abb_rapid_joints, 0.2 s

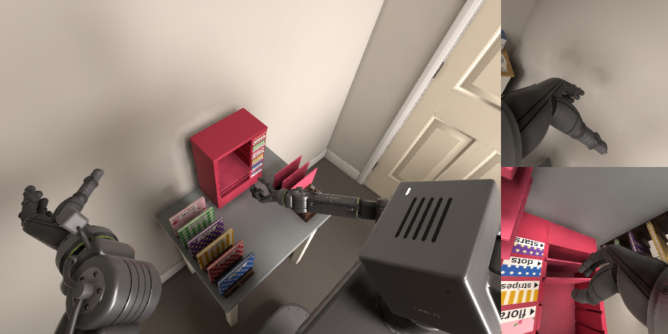R joints 11 40 -41 88 -22 -10 -79, 570 -226 159, 99 -1 15, 13 58 -81, 30, tips 12 18 105, 20 60 106, 5 61 105, -8 33 55, -18 33 49. L joints -35 105 75 131 57 -74 161, 490 271 732, 86 -50 -12, -47 -86 21, 81, tips 13 10 103, 18 -89 104, 3 -89 105, -11 -90 102, -24 -88 86. Torso joints 854. Base. Camera 153 225 1076, 43 -42 -80, -66 -75 4
T_ROB_R: MoveAbsJ [10.6,39.7,-40.7,88.4,-22.1,-9.8,-78.6], vmax, fine, tool0;
T_ROB_R: g_MoveTo 30.4;
T_ROB_R: Set_thumb [12.1,17.8,104.7];
T_ROB_R: Set_index [19.5,60.2,105.8];
T_ROB_R: Set_middle [5.4,61.4,105.2];
T_ROB_R: Set_ring [-8.4,33.5,55.3];
T_ROB_R: Set_little [-18.0,32.6,49.5];
T_ROB_L: MoveAbsJ [-34.7,105.3,75.3,131.0,57.3,-73.8,161.0], vmax, fine, tool0;
T_ROB_L: g_MoveTo 80.6;
T_ROB_L: Set_thumb [12.7,10.3,103.3];
T_ROB_L: Set_index [17.7,-89.0,104.3];
T_ROB_L: Set_middle [3.3,-89.5,105.3];
T_ROB_L: Set_ring [-10.5,-90.1,102.1];
T_ROB_L: Set_little [-23.6,-87.9,85.7];
Set_torso [854.2];
Set_base [0.0,0.0,0.0];

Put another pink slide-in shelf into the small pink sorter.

T_ROB_R: MoveAbsJ [-7.2,25.4,-15.6,99.2,-22.8,-19.3,-67.1], vmax, fine, tool0;
T_ROB_R: g_MoveTo 30.5;
T_ROB_R: Set_thumb [12.2,17.9,104.7];
T_ROB_R: Set_middle [4.9,61.3,105.2];
T_ROB_R: Set_ring [-8.8,33.6,55.0];
T_ROB_R: Set_little [-17.7,32.8,49.6];
T_ROB_L: MoveAbsJ [-34.8,105.4,75.2,131.0,57.3,-73.8,161.1], vmax, fine, tool0;
Set_base [0.0,-0.2,0.0];
